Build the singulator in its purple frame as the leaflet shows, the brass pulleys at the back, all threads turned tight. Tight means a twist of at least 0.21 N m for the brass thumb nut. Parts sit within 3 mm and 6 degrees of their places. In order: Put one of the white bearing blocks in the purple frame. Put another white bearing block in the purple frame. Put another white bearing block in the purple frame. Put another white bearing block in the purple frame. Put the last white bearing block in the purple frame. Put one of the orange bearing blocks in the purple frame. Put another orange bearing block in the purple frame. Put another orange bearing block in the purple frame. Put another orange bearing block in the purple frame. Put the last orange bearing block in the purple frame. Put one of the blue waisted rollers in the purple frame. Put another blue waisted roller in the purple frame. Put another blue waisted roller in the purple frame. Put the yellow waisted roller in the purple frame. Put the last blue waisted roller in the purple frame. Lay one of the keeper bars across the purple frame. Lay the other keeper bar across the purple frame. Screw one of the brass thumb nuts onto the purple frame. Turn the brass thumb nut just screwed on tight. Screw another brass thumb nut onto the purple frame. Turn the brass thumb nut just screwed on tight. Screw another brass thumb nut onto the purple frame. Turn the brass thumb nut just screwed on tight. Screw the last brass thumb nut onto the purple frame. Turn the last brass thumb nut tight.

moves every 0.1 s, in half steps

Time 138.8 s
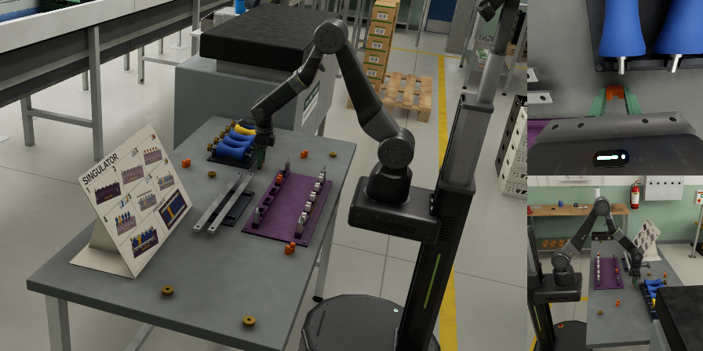C526 R519724731500600500523500597031e565591700

hold
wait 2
R502482499
R502460499
R501432498
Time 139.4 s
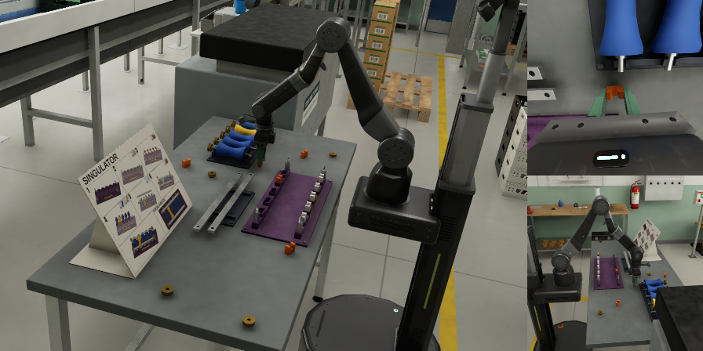C526 R519720731500600500523500597030e568589700

R503414495
R505412476500502500500
R509422452
R514446427
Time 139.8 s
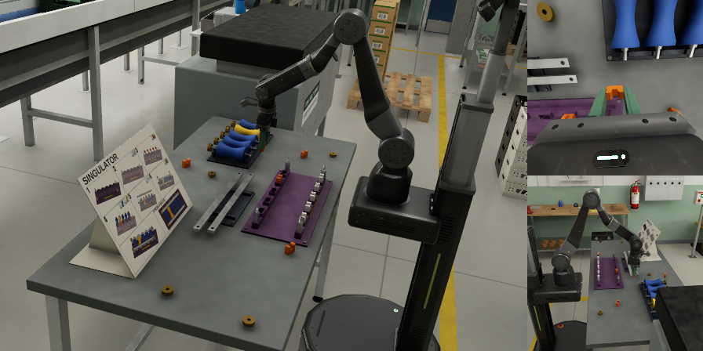C526 R520702725500600500523500597030e580580694

R518470411500502500500
R517486403
R519494401498502501500
R519498401498502499500
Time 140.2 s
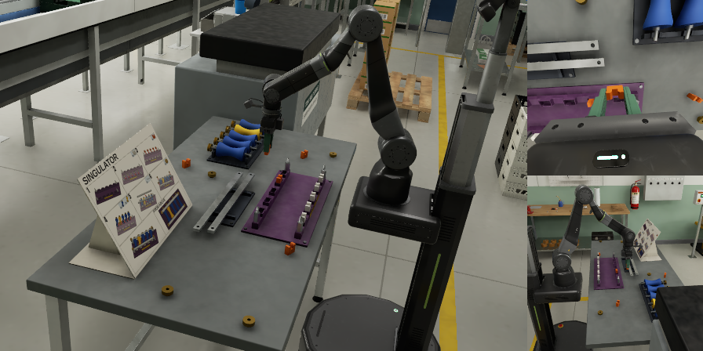C526 R524698705500600501525499597030e588575684

R519500403
R519500401498502501500
R519500401
R520508404500502500500
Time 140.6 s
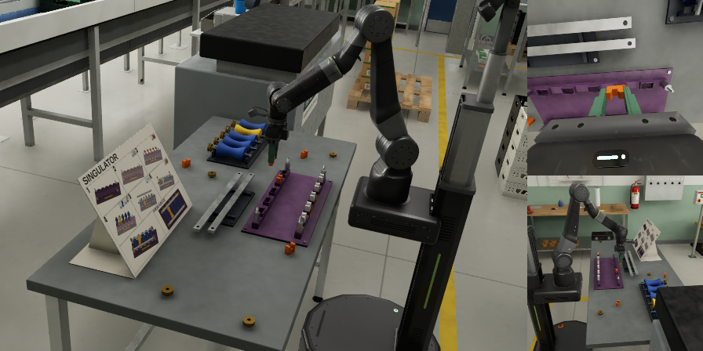C526 R527698685500600500526500597030e593573675

R516516414
R511524438498502501500
R507528467
R503520489
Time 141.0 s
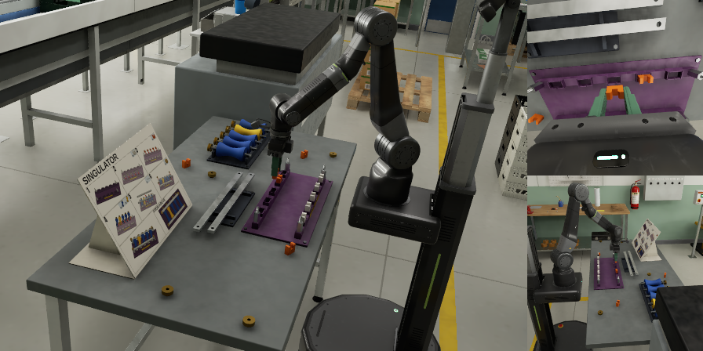C526 R530703668500600500527500596030e591575669

hold
hold
hold
hold
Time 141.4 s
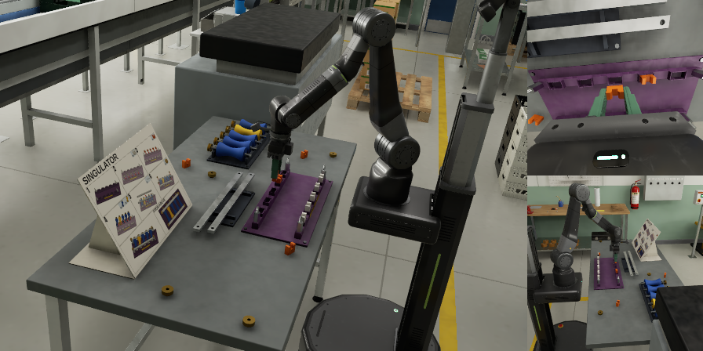C526 R530704668500600500527500596030e591575669

R501520502
R501540502
R501546502499500498500
R502542501
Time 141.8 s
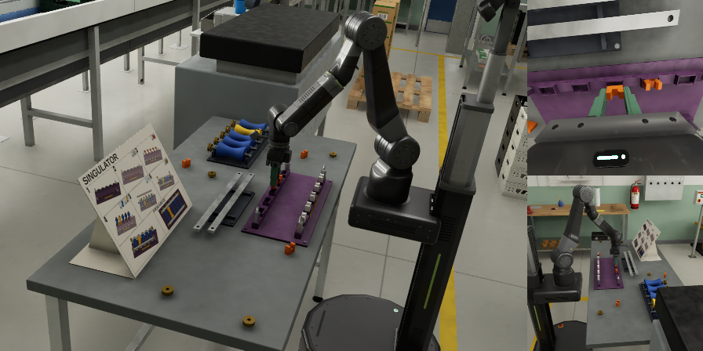C526 R530712668501600500527500596030e585578668

R502534501
R502524499
R502512499
hold
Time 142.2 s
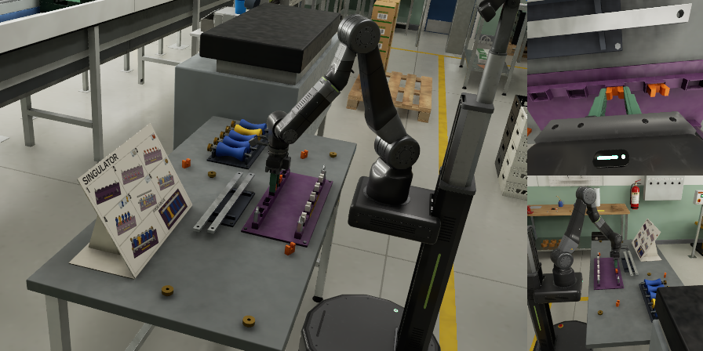C526 R530717668501600500527500596030e580580666

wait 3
R502498501500500500511
hold
R502500501
hold
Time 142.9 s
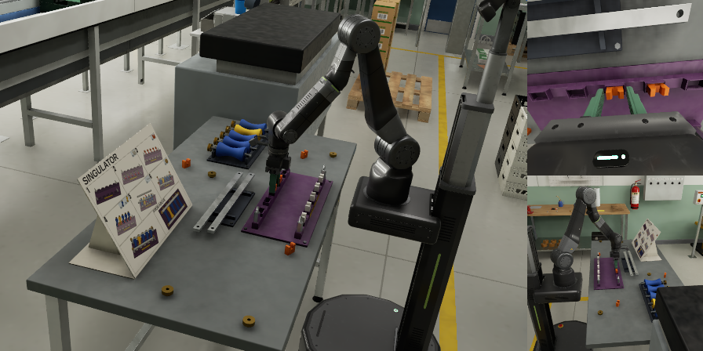C526 R530717668501600500527500596041e580580666

R502488501
R502468501
R501444496500502500500
R502422487500506500500
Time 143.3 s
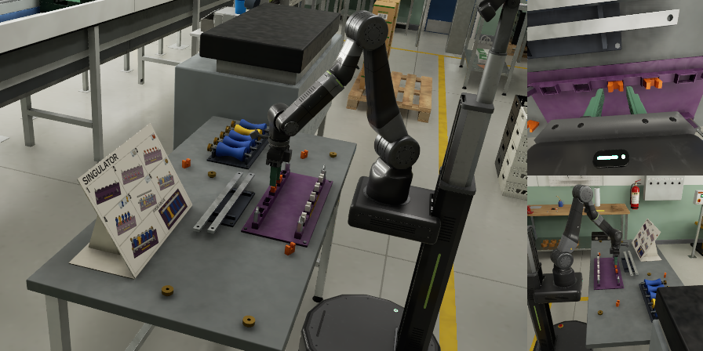C526 R530710668501600500528500596041e585577668

R508424462500510500500
R513448430500514500500
R516474406500514500500
R516490397500514500500
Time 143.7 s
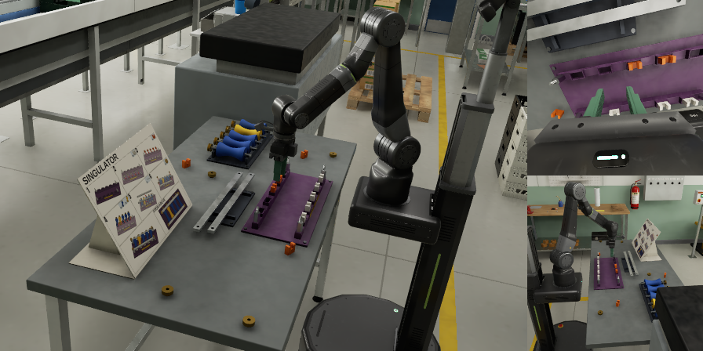C526 R532698654500600500537500593041e596573665

R517498397500516500500
R517500397500516500500
R517500397498516501500
R517500397498516501500
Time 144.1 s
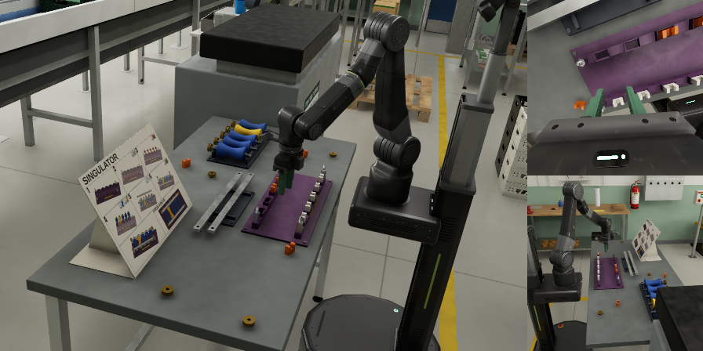C526 R537698628500600501549499587041e598575656

R515500395498516499500
R515502395498516499500
R516504397498516501500
R518508399498514501500
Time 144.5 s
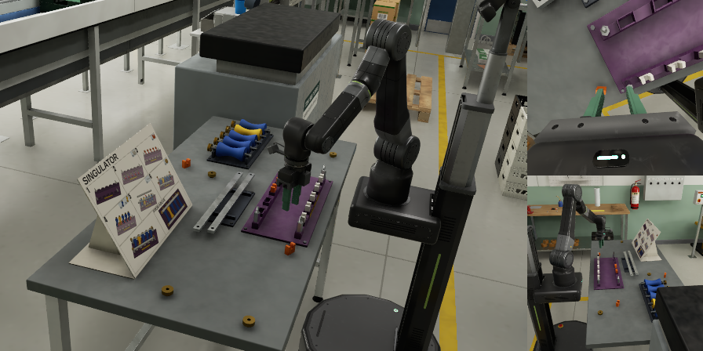C526 R540698604500600501560500580041e597578645

R515526410498514501500
R511554430500516500500
R508564456500514500500
R503556482498508501500
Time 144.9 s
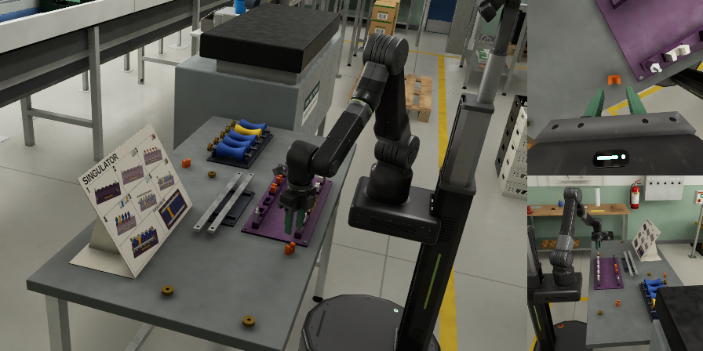C526 R542710590500600501568499574041e594585633

R500536500498504501500
R501516504
hold
hold
hold
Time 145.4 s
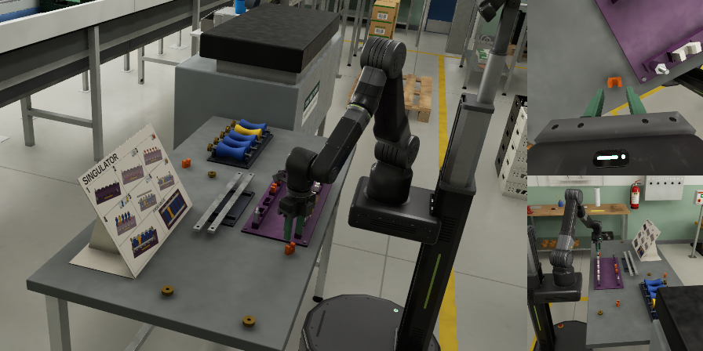C526 R542713591500600500568500573041e592587630

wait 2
R501498502
hold
R499498504
hold
R501498502
hold
R501502502
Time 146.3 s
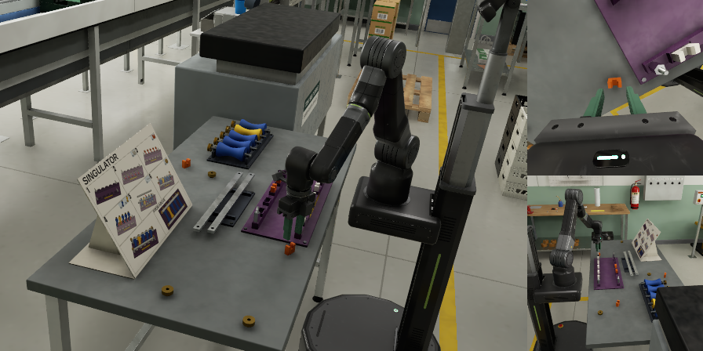C526 R542713591500600500568500573041e592587630

R501514502
R499526504
R499536504
R499540502498502501500
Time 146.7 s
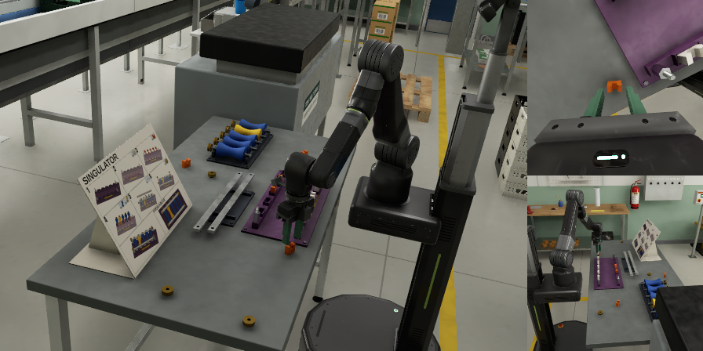C526 R542718591500600501568500573041e590590628

R501534502
R501524502
hold
R502502501
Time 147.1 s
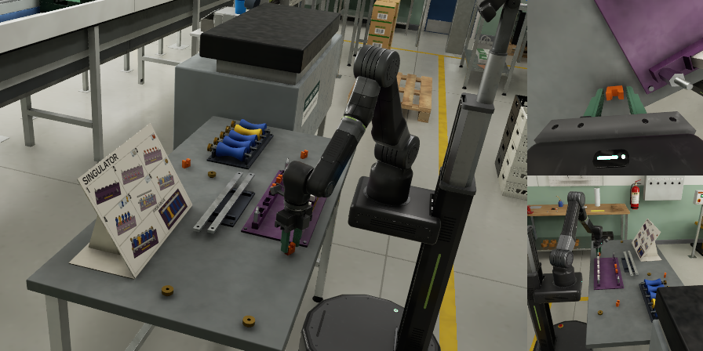C526 R541724591500600500569500572041e588592625

R502498501500500500460
hold
hold
hold
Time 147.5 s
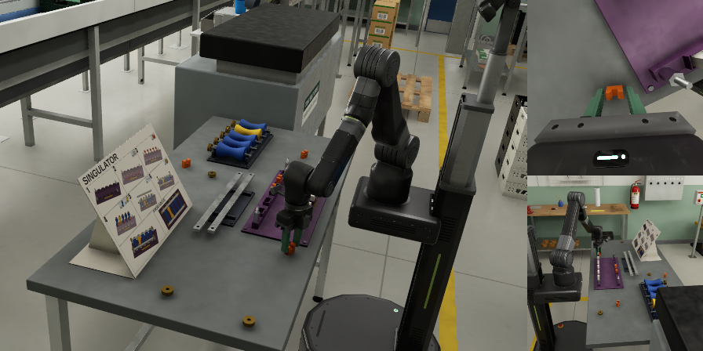C526 R542724591500600500569500572041e588592625

hold
R501500502
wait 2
R501480502
R501456502500498500500
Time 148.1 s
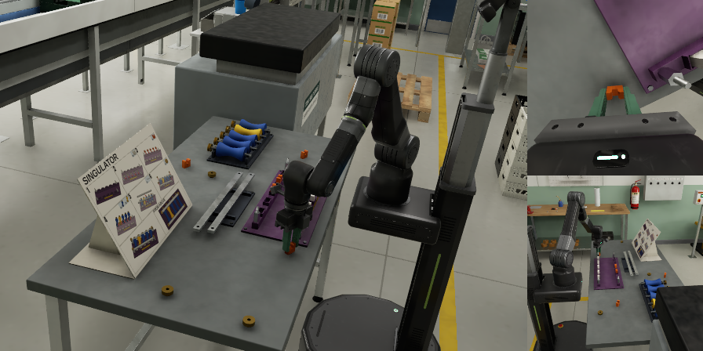C526 R542724591500600500569500572030e589592626

R501426502500492500500
R498408507500486500500
R486410531500480500500
R473426558500478500500
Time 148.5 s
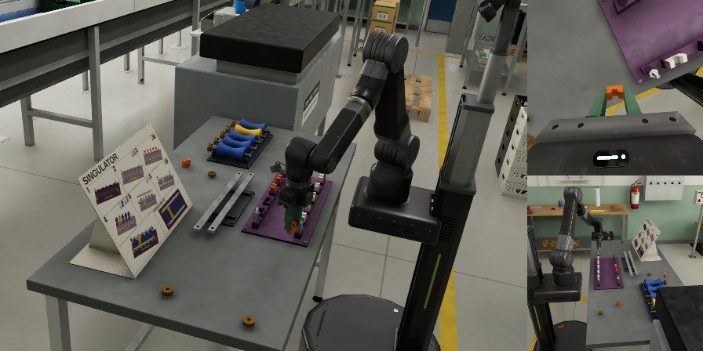C526 R540705594500600500561500579030e594583636

R461452578500476500500
R453476589502476499500
R451492594502476499500
R451498596500476500500
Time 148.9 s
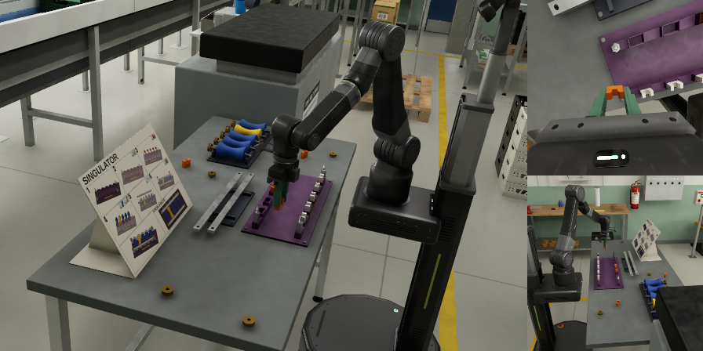C526 R532698610500600500548500588030e592579647

R452506593500476500500
R457514588501478502500
R471524563502482501500
R484530536502488499500
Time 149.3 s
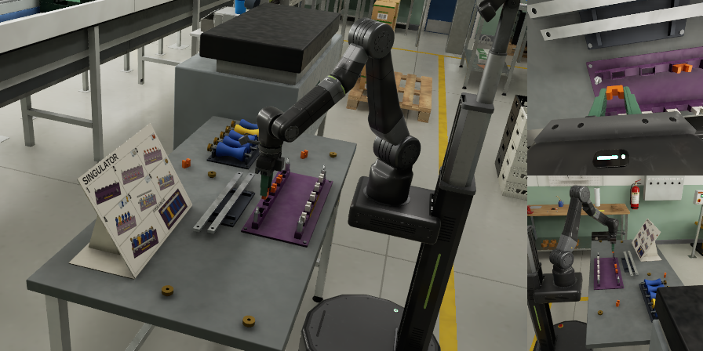C526 R521701631500600500530500595030e586580653

R494520514
hold
R502498501501500502500
hold
